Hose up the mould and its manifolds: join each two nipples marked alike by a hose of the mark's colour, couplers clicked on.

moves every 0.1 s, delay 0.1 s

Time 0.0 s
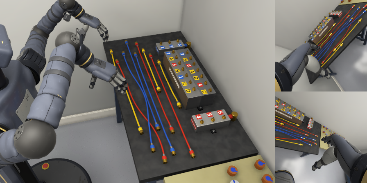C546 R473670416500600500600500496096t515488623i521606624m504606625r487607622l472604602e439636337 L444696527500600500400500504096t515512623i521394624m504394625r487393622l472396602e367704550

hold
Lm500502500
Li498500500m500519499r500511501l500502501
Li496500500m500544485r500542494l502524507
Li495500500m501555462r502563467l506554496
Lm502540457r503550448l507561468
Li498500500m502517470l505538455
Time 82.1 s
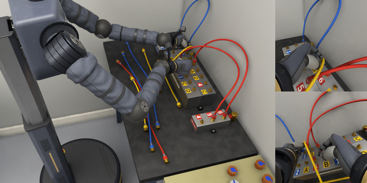C546 R560723517515550585598501482000t514539625i518550625m506544573r490540565l479539558e498691406 L572722541574567492490500401000t513464624i516442626m507455566r490458559l478460554e455685532

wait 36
Ri500503500
hold
hold
Rt500503498i500502500
Rm500500499
Ri500501500r500500499
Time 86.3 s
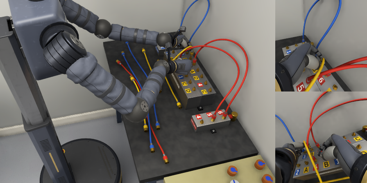C546 R560723517515550585598501482000t514539624i518550625m506544573r490540565l479539558e498691406 L572722541574567492490500401000t513464624i516442626m507455566r490458559l478460554e455685532

Rt500505498i500500499m500500498r500500498l500500498
Rm500500497r500500497
Rm500500497l500500498 L500500501498500502500
Rt501505499r500501498l500501498 L501500501495500505500e505494504
Rm500500499 L501500501494500506500
Rm500500499 L501501502494500506500t502492498e507490505
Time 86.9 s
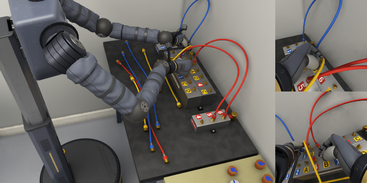C546 R560723517515550585598501482000t514539624i518549625m507544569r490541562l478540556e498691406 L572722541571570489490495401000t513464624i516442626m507455566r490458559l478460554e456684533

Rr500500499 L501500501494500506500t502493498
Ri500501500 L501500501494500506500t502492498i500508498e507489504
Rt500504499 L500502500496500504500t502493498i500507498
L500503501t502492498i501508498e503495504
L500504500t502493498i501506498e502496503
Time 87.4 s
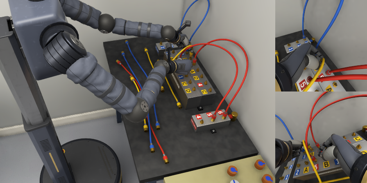C546 R560723517515550585598501482000t514539624i518549625m507544568r490541561l478540555e498691406 L572723542564575482491485402000t513464625i516442626m507455566r490458559l478460554e459679535

Ri500502500r500500501 L500505500e501497502
Rm500500501 L500506499e501498502
Rl501499501 L499507500t502492498e501498501
Li501507498e500499500
L499505500t502490498i501508498
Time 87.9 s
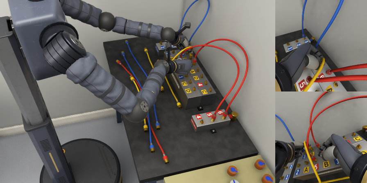C546 R560722517515550585598501482000t514539624i518550625m507544569r490541561l479540556e498691406 L572725542565574483491485402001t514465625i516443626m507455566r490458559l478460554e460677536

Rt500503498 Lt502489497i501509497m500500499r500500499l500499499
Lt502488496i501510496m500500498r499499498
Rt501504498 Lt502487496i501512496m500500497l500499498
L500504500t502484495i502514495r500499498
Rm500500499r500500499l500501499 L499508500t503483495i503515495
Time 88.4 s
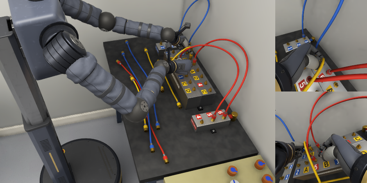C546 R560723517515550585598501482000t514539623i518550625m507544569r490541562l479540556e498691406 L572725542565574483491485402000t513464625i516443626m507455564r490457557l478459552e460677536

L498513499i503515494
L498517498
L498520499t502483494e501501497
L498523499i501515494e502500498
L499522499e502499497
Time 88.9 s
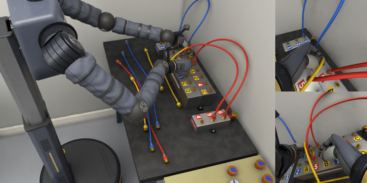C546 R559722516515550585598500482000t514539623i518550625m507544568r490541561l479540555e498691406 L572727542566573483490486401000t515464625i518444625m507455563r490457556l478458551e460677536

hold
L498522498
hold
hold
hold
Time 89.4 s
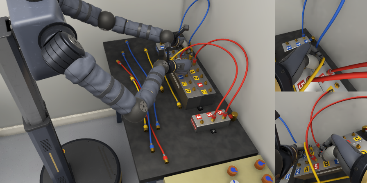C546 R559722516515550585598500482000t514539623i518550625m507544568r490541561l479540555e498691406 L572728542567573483490486401000t515464625i518444625m507455563r490457556l478458551e460676537

hold
hold
Rt500504499
hold
L499521498
Ri501502500 L499514499
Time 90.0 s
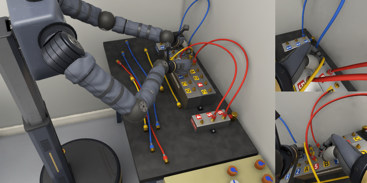C546 R559722516515550585598500482000t514539623i518550625m507544568r490541561l479540555e498691406 L572728542567573483490486401000t515464625i518444625m507455563r490457556l478458551e460677537

Ri501502500 L500506500i501514495
Ri500502500 L500502500t502488496i501510497m500500502r500501501l501500501
Ri500502500 L499499500t501498498i499501499m500500504r500502503l500501501
Ri500502500 L494492502t501505500i498493500m499501509r500502505l501503505
Ri500502500 L487483503t501506500i498492500m500501505r500502508l501502507
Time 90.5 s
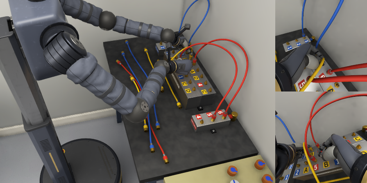C546 R560723516515550585598501482000t514539623i519550625m507544568r490541561l479540555e498691406 L572727542564575482491485402001t514465624i516442625m507456566r490459559l478459552e460677538

Ri500502500 L483471505500501498500t502506500i499493500
Ri500502500 L483462505499501496500t501504500i500497500m500500502e483503528
Ri500502500 L484457505499502495500t500501500l500500501e484499528
Ri500502500 L484455505500503494500e484498526
Ri500502500 L481459507500504490500m500500502e477503527
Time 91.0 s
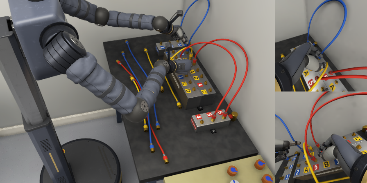C546 R560722517515550585598501482000t514539623i519550625m507544568r490541561l479540555e498691406 L563708544568570481488485402010t515471624i515435625m506457572r490460566l479461559e452679551

Ri500502500 L476467509499505487500e468507529
Ri500502500 L470480512499505485500e459511528
Ri500502500 L467492514500506483500e452514525
Ri500502500 L467500513500506483500e448514521
Ri500502500 L468504512499506483500e448512516
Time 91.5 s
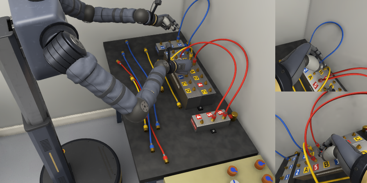C546 R560723517515550585598501482000t514539623i519550625m507544568r490541561l479540555e498691406 L549694550582550474475490404010t515471624i515435625m507457574r490460566l479461559e432683566

Ri500502500 L472506511499506484500e452510510
Ri500502500 L475508510499505486500e458510505
Ri500502500 L481507508500504489500e468509500
Ri500502500 L486506506500503492500e477507498
Ri500502500 L493504503500502495500e488504498
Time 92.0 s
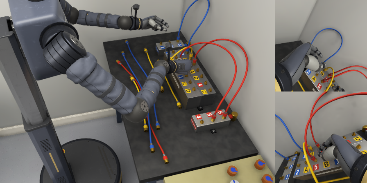C546 R560722517515550585598501482000t514539623i519550625m507544568r490541561l479540555e498691406 L535697555589528465464497407010t515471624i515435625m507457574r490460566l479461559e408689570

Ri500502500
Ri500502500
Ri500502500
R499500500i500502500
R493499498498501502500t501500500i500505501m500500501r500500501l500499501 L499500499499500501500
R486499495496501505500t500491500i499513502m500500504r500500502l500499502 L498500499497500501500
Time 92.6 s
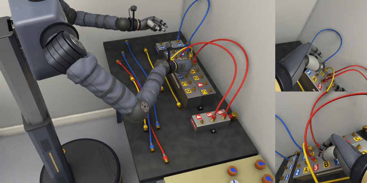C546 R560723517515550585598501482000t514539623i519550625m507544568r490541561l479540555e498691406 L534697555590525464463499407010t515471624i515435625m507457574r490460566l479461559e405690570

R478500491494501509500t500486500i499519501m500500505r500499505l500499504e505493489 L498499498496499501500
R471501489493501512500i498518500m500500504e506493488 L497500497495499502500
R465506487491501513500i498510498r500500502e502496489 L497501497493500503500
R461512486490501514500t501499500i498503499r500500501e499499491 L496501497492500503500
R462520486490501514500t501501501e496502494 L495501496491500504500
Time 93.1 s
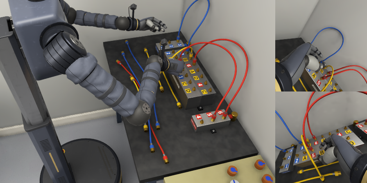C546 R546724511507562578597515479015t514526623i517568626m507544574r490540566l478539559e500689401 L533697554589525462464489407010t515471624i515435625m507457574r490460566l479461559e405689571

R464527487490501513500i499498500e494505497 L495502496491500504500
R469529491492501512500i499499500e493507502 L496503496491499504500
R475529496493501511500t500501500e494507506 L496504496491499504500
R484525502494501508500e496505511 L497504497492500503500
R493518507496501505500 L497503498494500502500e497502498
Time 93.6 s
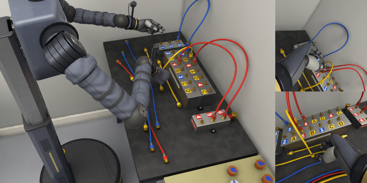C546 R528738505493574567590533472014t514526624i515567626m507544574r490540566l478539559e496692400 L530699551588524459467470411010t515471624i515435625m507457574r490460566l479461559e404687572

R498509506 L498502499496500501500
R499502502 L499501499
Rt501501500
hold
R501501501t500501500
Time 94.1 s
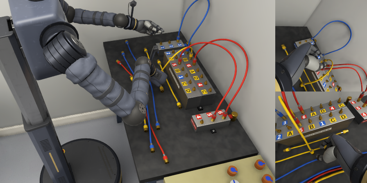C546 R525743507490576564588536470014t515527624i515567626m507544574r490540566l478539559e496693404 L529700551588523457467464413010t515471624i515435625m507457574r490460566l479461559e403688572

R503505508500500501500
R506510516500499502500
R506513519
R504513520
R502511517
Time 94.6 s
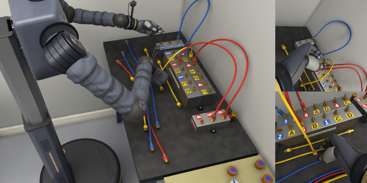C546 R527747512488576564588538471013t515528624i515567626m507544574r490540566l478539559e496693410 L529700551588523458467464413010t515471624i515435625m507457574r490460566l479461559e403688572

R501508513
R500505508
hold
R500500501
R500500500t500502500i500497500
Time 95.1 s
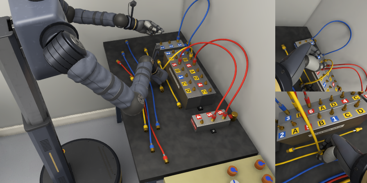C546 R528751519488576564588538471013t515528624i515567626m507544574r490540566l478539559e494694417 L529700551588523458467464413010t515471624i515435625m507457574r490460566l479461559e403688572

Rt500504500i500495500
hold
Rt500504500i500495500 L500500500
Rt500503500i501495500
Rt500503500i501495500
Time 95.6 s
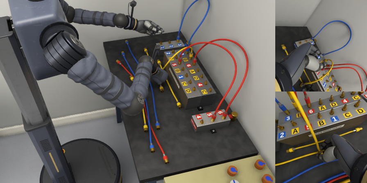C546 R528751519488576564588538471005t515532624i515561626m507544574r490540566l478539559e494694417 L529700551588523458467464413010t515471624i515435625m507457574r490460566l479461559e403688572

Rt500504500i501495500
Ri500495500
Rt500501500i500497499
Rt500505498i501493497m500500499r500500499
Rt501510496i502489495m500500497r500500497l501500497
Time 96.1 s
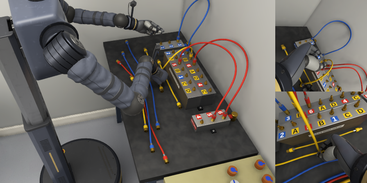C546 R528751519488576564588538471002t515534625i516557626m507544574r490540566l478539559e494694417 L529700551588523457467464413010t515471624i515435625m507457574r490460566l479461559e403688572

Rt501513496i502487495
Rm500500497r500500497
Rt501512497m500500497r500500497l501500498
Rm500500497l500500498
Rm500500497r500500497l500500498
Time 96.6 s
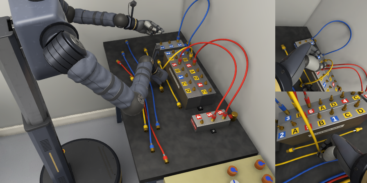C546 R528751519488576564588538471000t515535624i516557625m507544569r491540562l479539555e494694417 L530700551588523457467464413010t515471624i515435625m507457574r490460566l479461559e403688572

Rm500500497r500500497l500500498
R500498500
R502490499501500499500m500500497r499501498l500501498
R504479498501500497500e508494494
R507468496501499495500
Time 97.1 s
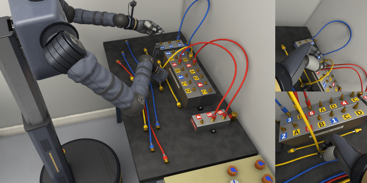C546 R528748519489576565588537471000t515535624i516557626m507544565r490540558l479540552e494694416 L530700551588523457467464413010t515471624i515435625m507457574r490460566l479461559e403688572

R510460493501499494500m500501498r500501499l500501499
R513455490502498494500
R515453489502498493500e515486483
R518455486502498491500r500501499l500501499e515484482
R522457484503498490500e513484479
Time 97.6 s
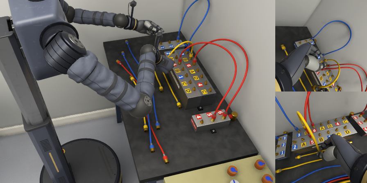C546 R535724514497574567593526475001t515535624i516557626m507545563r490541557l478541551e501688409 L529700551588523457467464413010t515471624i515435625m507457574r490460566l479461559e403688572

R527464480504498489500e510485475
R531472479504497487500
R534487494504497487500
R535503513503498488500
R527517523502499492500
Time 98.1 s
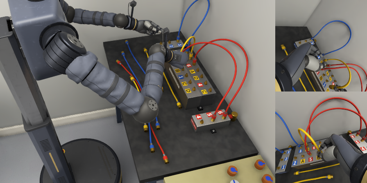C546 R553710508510569572598506481001t515535624i516557626m507545563r490542556l478542551e506681399 L529700550588523458467464413010t515471624i515435625m507457574r490460566l479461559e403688572

R517526525501499496500e498507525
R508526517e497506519
R503520508e495506512
R500512502e496505506
Re498502502
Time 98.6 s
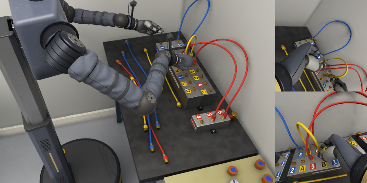C546 R560722517513567573598501482001t515535624i516557626m507545563r490542556l478542551e505684409 L530700551588523457467464413010t515471624i515435625m507457574r490460566l479461559e403688572

hold
hold
R500503500500500501500
R501504500500500502500
R501504500
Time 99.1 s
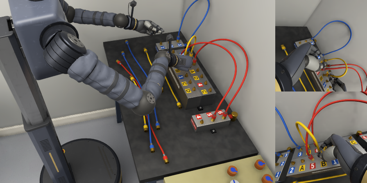C546 R560723517512567573598502482001t515535624i516557626m507545563r490542556l478542551e504685409 L529700551588523457467464413010t515471624i515435625m507457574r490460566l479461559e403688572

R500504500
R500505500
R500505500
R500506500
R499508499
